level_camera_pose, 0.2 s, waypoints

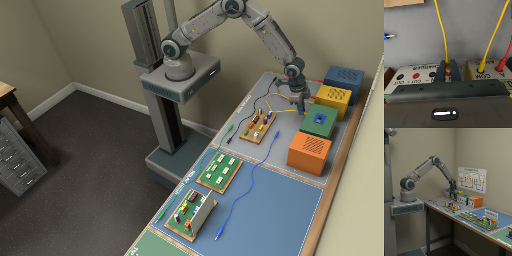R 383 894 989, 22 97 -14, 55 -1 84, 10. Camera 948, -9 68 72, 99 13 0
R596724497522597486555499584010

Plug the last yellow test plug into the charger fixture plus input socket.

R597724496522597486555499584000
